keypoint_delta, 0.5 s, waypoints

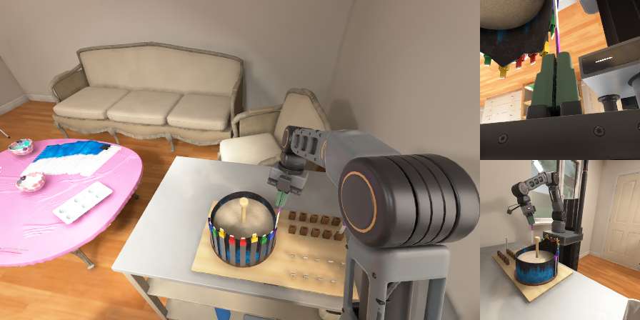R 121 516 406, -16 95 -28, 88 0 -47, 1. Base. Camera 1574, 0 66 75, 100 0 0

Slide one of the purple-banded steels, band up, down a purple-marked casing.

R502584503503500496495500500 B500500500
